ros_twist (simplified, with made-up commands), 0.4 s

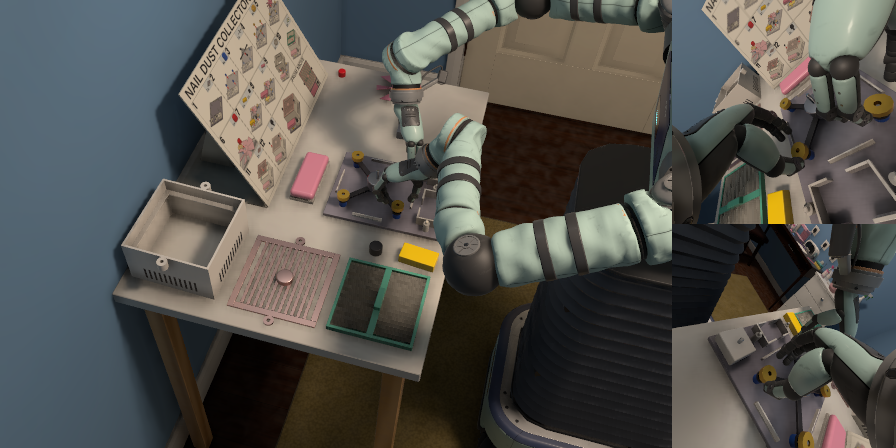R 510 -56 69, 0 1 -100, -34 94 1, 35, tips 13 16 104, 20 63 105, 5 63 105. L 509 53 69, -1 0 -100, -98 -22 1, 35, tips 13 -16 104, 20 -64 105, 5 -63 105. Base. Camera 368 988 1166, 17 -60 -78, -96 -28 1

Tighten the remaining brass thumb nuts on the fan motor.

right_twist: {linear: {x: 0.000, y: 0.000, z: 0.002}, angular: {x: -0.01, y: 0.01, z: 0.05}}
right_gripper: {position: 0.034}
right_thumb: {thumb_x: 0.000, thumb_y: 0.000, thumb_z: 0.000}
right_index: {index_x: 0.000, index_y: 0.000, index_z: 0.000}
right_middle: {middle_x: 0.000, middle_y: 0.000, middle_z: 0.000}
left_twist: {linear: {x: -0.001, y: 0.000, z: 0.001}, angular: {x: 0.00, y: 0.00, z: 0.06}}
left_gripper: {position: 0.035}
left_thumb: {thumb_x: 0.000, thumb_y: 0.000, thumb_z: 0.000}
left_index: {index_x: 0.000, index_y: 0.000, index_z: 0.000}
left_middle: {middle_x: 0.000, middle_y: 0.000, middle_z: 0.000}
cmd_vel: {linear: {x: 0.000, y: 0.000}, angular: {z: 0.000}}
